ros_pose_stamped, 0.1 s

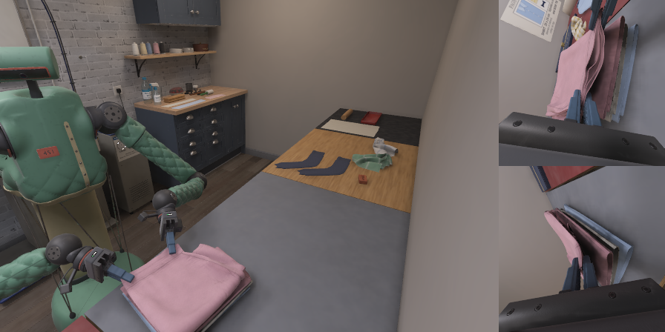R 780 -64 77, 82 45 -36, -40 0 -92, 7. L 780 80 77, 82 -45 -35, -40 -1 -92, 7. Base. Camera 1391 -231 709, -59 67 -45, 75 66 0
right_pose: {position: {x: 0.7795, y: -0.0643, z: 0.0772}, orientation: {x: -0.666, y: 0.484, z: -0.241, w: 0.514}}
right_gripper: {position: 0.0069}
left_pose: {position: {x: 0.7799, y: 0.0797, z: 0.0767}, orientation: {x: -0.486, y: 0.663, z: -0.517, w: 0.240}}
left_gripper: {position: 0.0070}
base: {forward: 0.0000, left: 0.0000, turn_left: 0.000}

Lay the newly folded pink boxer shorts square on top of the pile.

right_pose: {position: {x: 0.7750, y: -0.0646, z: 0.0718}, orientation: {x: -0.663, y: 0.483, z: -0.242, w: 0.518}}
right_gripper: {position: 0.0072}
left_pose: {position: {x: 0.7747, y: 0.0808, z: 0.0713}, orientation: {x: -0.485, y: 0.662, z: -0.518, w: 0.241}}
